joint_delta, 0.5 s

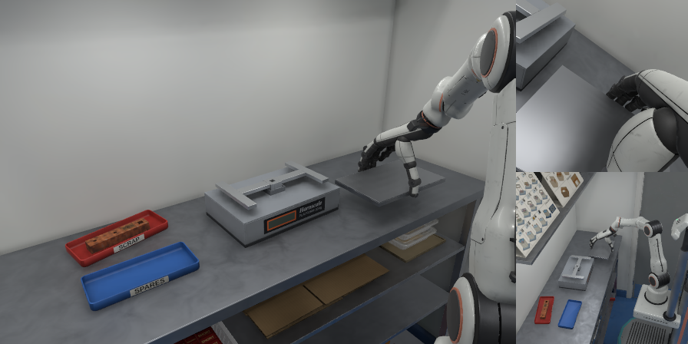R joints 41 16 100 26 53 -84, 584 -295 64, -1 3 -100, 99 10 0, 136, tips 23 -20 172, 30 161 169, 6 162 169, -18 161 166, -40 153 142. Torso joints 368. Base. Camera -151 450 531, 83 -38 -40, -43 -90 -3

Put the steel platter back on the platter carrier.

R451443487436537591500t497549504i500465509m500486502r501492502l500502498 B500500500
